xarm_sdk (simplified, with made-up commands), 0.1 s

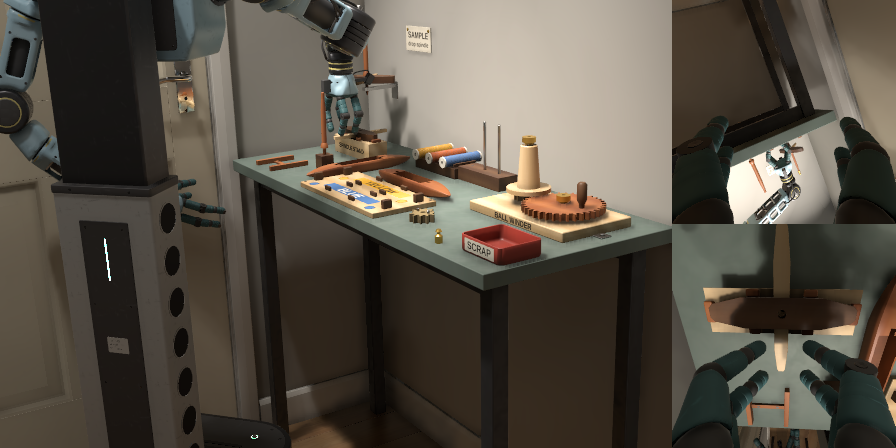R 574 -214 878, 2 3 -100, -66 -75 -3, 37, tips 19 -26 131, 19 27 131, -19 26 131, -19 -26 131. L 316 51 744, 87 -44 -21, 49 79 36, 112, tips 19 66 131, 19 -66 131, -19 -66 131, -19 66 131. Base. Camera -1563 -985 1307, 90 34 -29, 34 -94 -5
right.set_servo_cartesian([574.2, -214.2, 878.3, -178.0, 0.3, -41.0])
right.set_gripper_position(281)
right.move_thumb(18.7, -25.9, 131.1)
right.move_index(18.6, 27.2, 131.0)
right.move_middle(-18.6, 25.6, 131.3)
right.move_ring(-18.6, -25.7, 130.9)
left.set_servo_cartesian([315.5, 51.5, 743.8, 119.5, 65.4, 90.4])
left.set_gripper_position(850)
left.move_thumb(18.6, 66.1, 131.0)
left.move_index(18.6, -66.1, 131.0)
left.move_middle(-18.6, -66.1, 131.0)
left.move_ring(-18.6, 66.1, 131.0)
base.move(0.0, 0.0, 0.0)

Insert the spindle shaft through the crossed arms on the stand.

right.set_servo_cartesian([554.1, -214.4, 903.9, -178.8, 0.5, -31.8])
right.set_gripper_position(287)
right.move_thumb(18.7, -26.8, 131.1)
right.move_index(18.6, 27.4, 131.0)
right.move_middle(-18.6, 26.9, 131.3)
right.move_ring(-18.6, -26.9, 130.8)
left.set_servo_cartesian([315.5, 51.5, 743.8, 119.5, 65.3, 90.4])
